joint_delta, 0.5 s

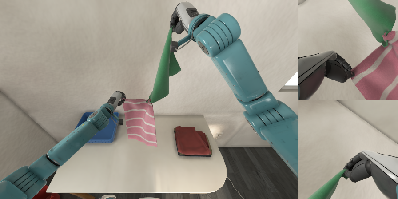R joints 67 23 -40 109 7 -65 43, 595 -95 926, 82 17 -54, 53 12 84, 0, tips 15 46 121, 22 55 126, 6 54 124. L joints 25 29 -39 93 -24 -26 62, 598 156 560, 71 -17 -68, -67 16 -73, 0, tips 19 -42 124, 21 -55 125, 6 -47 122. Torso joints 747. Base. Head 0 42. Camera 93 0 1011, 74 0 -67, 0 -100 0

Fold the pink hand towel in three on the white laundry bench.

R552456480330511599484500t506529482i498475486m499490494 L551396567327410609511500t502465480i499526487m499505497 T499 B500500500
